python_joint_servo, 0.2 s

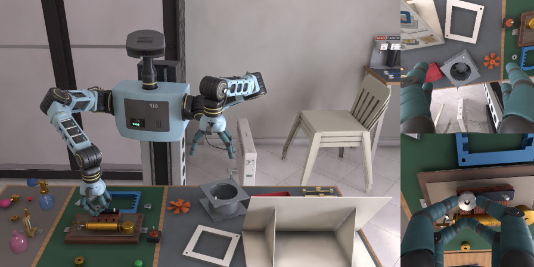R joints 113 15 -125 79 -61 68 135, 528 -75 880, 0 -1 -100, -11 99 -1, 21, tips 19 -19 130, 19 19 131, -19 6 126, -19 -6 126. L joints 150 53 -130 88 122 -103 117, 452 332 1122, 0 0 -100, 0 -100 0, 112, tips 19 66 131, 19 -66 131, -19 -66 131, -19 66 131. Torso joints 624. Base. Camera 1536 478 1733, -88 -15 -45, -17 99 0
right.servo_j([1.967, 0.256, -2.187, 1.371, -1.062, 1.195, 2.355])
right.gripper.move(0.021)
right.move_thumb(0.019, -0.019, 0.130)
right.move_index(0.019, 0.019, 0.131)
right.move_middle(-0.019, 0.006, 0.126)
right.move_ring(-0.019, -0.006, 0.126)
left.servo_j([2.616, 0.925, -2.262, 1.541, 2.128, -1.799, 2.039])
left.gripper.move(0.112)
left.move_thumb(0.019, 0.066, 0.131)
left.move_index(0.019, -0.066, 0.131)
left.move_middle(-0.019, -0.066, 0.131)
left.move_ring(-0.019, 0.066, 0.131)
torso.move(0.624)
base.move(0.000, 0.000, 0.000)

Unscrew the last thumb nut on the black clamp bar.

right.servo_j([1.923, 0.265, -2.110, 1.377, -1.134, 1.234, 1.796])
right.gripper.move(0.007)
right.move_thumb(0.019, -0.003, 0.125)
right.move_index(0.019, -0.005, 0.121)
right.move_middle(-0.019, -0.003, 0.121)
right.move_ring(-0.019, 0.004, 0.122)
